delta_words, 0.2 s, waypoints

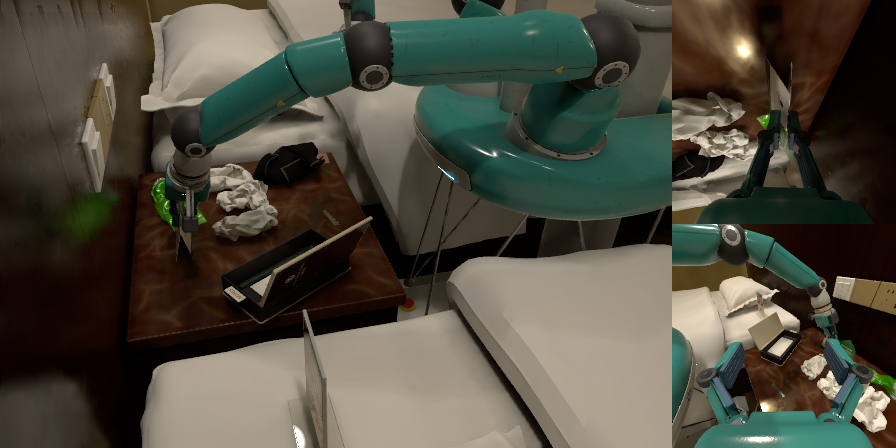R -9 373 1092, -27 7 -96, -96 -2 27, 96. L -284 579 881, -30 89 35, -95 -22 -24, 8. Camera 608, 0 56 83, 100 0 0

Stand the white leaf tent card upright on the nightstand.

R right 0 L right 1 down 4 close 8
